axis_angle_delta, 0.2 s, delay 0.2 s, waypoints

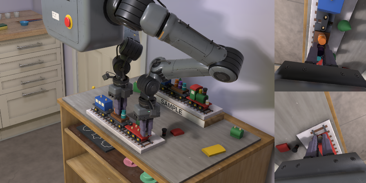R 169 -176 85, 0 0 -100, -97 25 0, 16. L 169 -1 108, 0 0 -100, 100 1 0, 20. Base. Camera -677 -1137 871, 58 70 -43, 78 -62 4

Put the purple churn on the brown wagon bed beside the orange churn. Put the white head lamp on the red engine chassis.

right position: 0.0 0.0 0.0; rotation: 0.13 0.42 -0.90 0.7; gripper: 1.2
left position: 0.0 0.0 -1.2; rotation: 0.87 -0.49 0.02 0.2; gripper: 1.3
base: 0.0 0.0 0.0
